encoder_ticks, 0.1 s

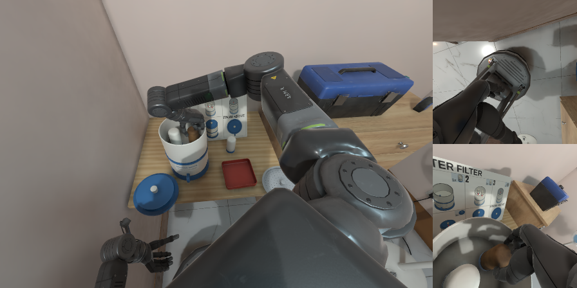R joints 91 36 -105 91 70 -106 146, 485 -283 250, 0 0 -100, -3 -100 0, 32, tips 15 14 124, 15 80 125, 6 43 74, -10 40 66, -21 39 59. L joints 1 12 -31 93 36 -91 114, 241 19 -19, -26 -83 -50, 12 -54 83, 96, tips 15 12 123, 21 -106 124, 4 -106 125, -13 -107 122, -28 -104 102. Torso joints 386. Base. Head -39 50. Camera 51 -50 734, 50 -41 -76, -63 -77 0
3079,2463,848,3081,2842,844,3710,32,15,14,124,15,80,125,6,43,74,-10,40,66,-21,39,59,2055,2181,1692,3103,2456,1010,3349,96,15,12,123,21,-106,124,4,-106,125,-13,-107,122,-28,-104,102,386,0,0,2048,1600,2614

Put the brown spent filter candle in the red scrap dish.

3126,2385,762,2913,3069,830,3921,32,15,13,124,15,79,125,6,43,74,-10,40,65,-21,39,59,2055,2182,1691,3108,2457,1007,3352,96,15,12,123,21,-106,124,4,-106,125,-13,-107,122,-28,-104,102,384,0,0,2048,1600,2614
